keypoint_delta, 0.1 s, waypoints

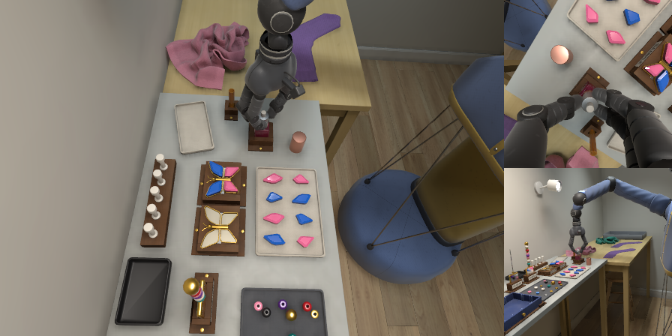R 63 545 451, 0 100 0, -82 0 -57, 15, tips 0 -19 176, 15 16 178, -15 20 178. Camera 637, 5 87 49, 100 -6 0

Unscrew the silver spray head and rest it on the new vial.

R500500502480501498520501501t500520491i500486494m500483493
